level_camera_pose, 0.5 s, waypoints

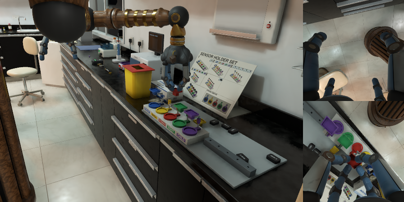R 117 309 907, 4 100 0, -51 2 86, 30, tips 0 -25 176, 20 -2 178, -1 25 177, -20 -1 177. L -487 242 1185, 0 100 0, 90 0 -45, 195, tips 0 110 179, 110 0 179, 0 -110 179, -110 0 179. Base. Camera 506, 1 39 92, 100 -4 0
R529577477504600500449502586030t500500500i500500500m500500500r500500500 L378561546500600500590500455195t500500500i500500500m500500500r500500500 B500500500

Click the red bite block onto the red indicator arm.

R525579481504600500449502586016t500508496i482502490m501484491r517501490 B501500500
